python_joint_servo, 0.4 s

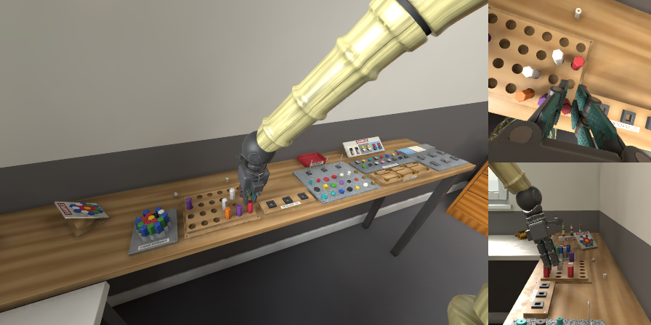R joints 159 14 21 130 -56 -26 54, 606 -122 74, 30 4 -95, 14 -99 0, 17. Torso joints 460. Camera 139 -17 511, 83 -16 -53, -19 -98 0
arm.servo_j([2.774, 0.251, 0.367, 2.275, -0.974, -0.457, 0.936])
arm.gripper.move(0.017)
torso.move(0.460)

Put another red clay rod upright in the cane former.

arm.servo_j([2.824, 0.321, 0.437, 2.241, -0.903, -0.597, 0.876])
arm.gripper.move(0.013)
